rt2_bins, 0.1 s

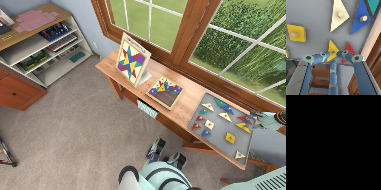R 517 -231 69, -1 0 -100, 93 -38 -1, 21, tips 0 -19 147, 16 9 147, -16 9 147. Base. Camera 32 247 689, 35 27 -90, 60 -80 0

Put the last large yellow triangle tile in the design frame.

0 128 126 124 129 128 128 218 128 128 128 128 128 128 128 128 128 128 128 128
